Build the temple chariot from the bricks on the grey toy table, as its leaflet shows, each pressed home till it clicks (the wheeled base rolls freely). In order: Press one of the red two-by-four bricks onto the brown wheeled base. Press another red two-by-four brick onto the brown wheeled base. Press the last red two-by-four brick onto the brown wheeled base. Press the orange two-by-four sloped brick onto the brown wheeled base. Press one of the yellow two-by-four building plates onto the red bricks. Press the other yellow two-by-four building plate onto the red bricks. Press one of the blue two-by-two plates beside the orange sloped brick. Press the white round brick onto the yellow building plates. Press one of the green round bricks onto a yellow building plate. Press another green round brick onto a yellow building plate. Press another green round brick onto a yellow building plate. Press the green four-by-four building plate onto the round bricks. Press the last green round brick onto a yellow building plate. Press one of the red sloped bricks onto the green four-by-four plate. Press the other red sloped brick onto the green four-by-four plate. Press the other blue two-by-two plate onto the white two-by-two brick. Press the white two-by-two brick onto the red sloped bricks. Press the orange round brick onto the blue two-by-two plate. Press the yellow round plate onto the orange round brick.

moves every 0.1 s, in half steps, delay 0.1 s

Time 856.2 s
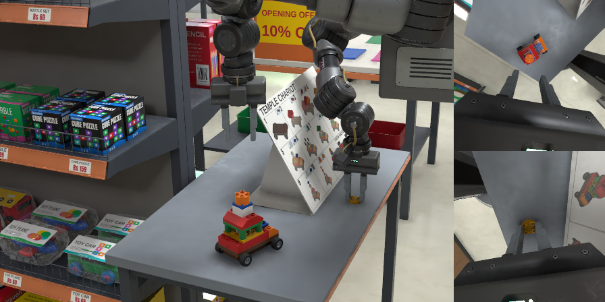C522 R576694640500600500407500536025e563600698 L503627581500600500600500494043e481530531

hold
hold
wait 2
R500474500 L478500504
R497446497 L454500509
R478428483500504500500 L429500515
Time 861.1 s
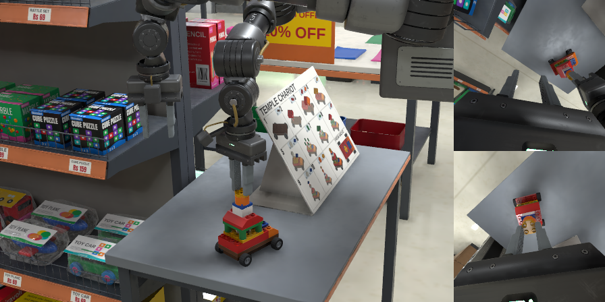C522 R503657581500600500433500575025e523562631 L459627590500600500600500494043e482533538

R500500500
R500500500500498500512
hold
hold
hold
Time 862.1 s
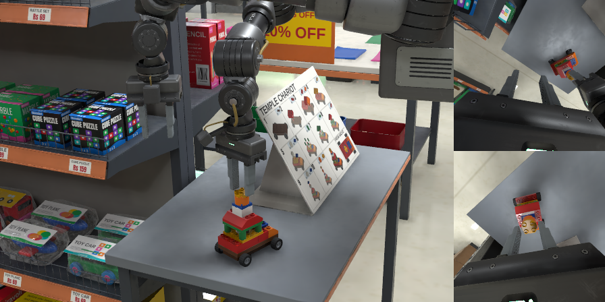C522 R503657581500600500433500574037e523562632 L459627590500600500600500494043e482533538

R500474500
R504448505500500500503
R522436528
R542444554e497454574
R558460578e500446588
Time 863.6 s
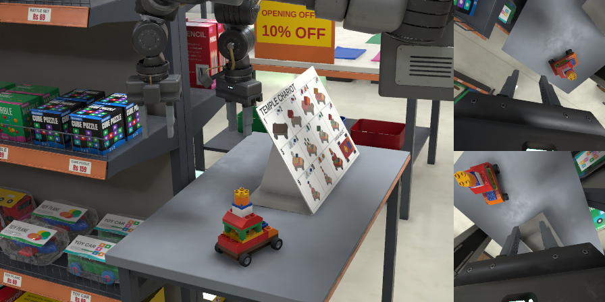C522 R501639626500600500433501574040e529544673 L458627590500600500600500494043e481533538

R459496527
R478496515
hold
hold
hold
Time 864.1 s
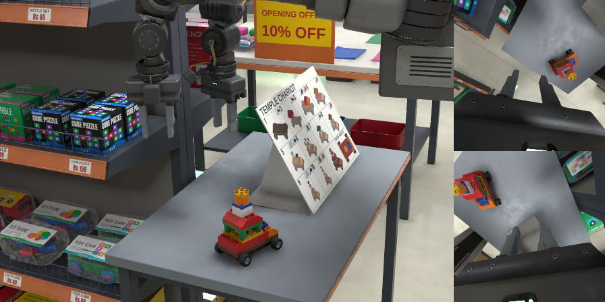C522 R494639630500600500433500574040e529543673 L459627590500600500600500494043e481533538

hold
hold
hold
hold
hold
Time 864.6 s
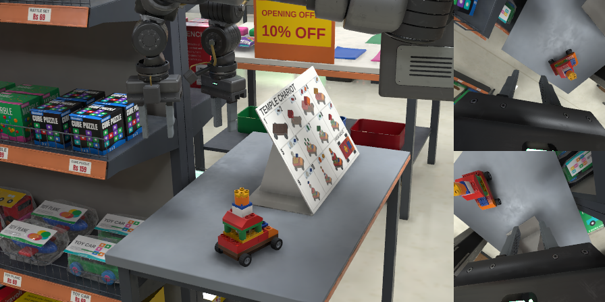C522 R494639630500600500433500574040e529543673 L459627590500600500600500494043e481533538

R500500500
hold
hold
hold
hold
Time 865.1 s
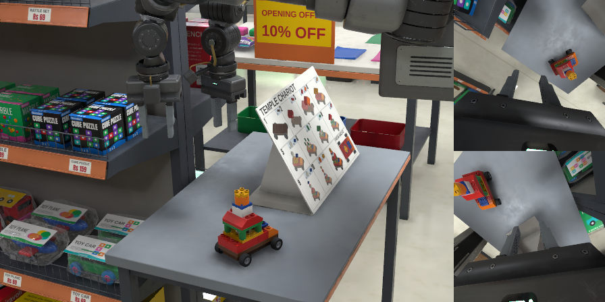C522 R494639630500600500433500574040e529543673 L459627590500600500600500494043e481533538

done
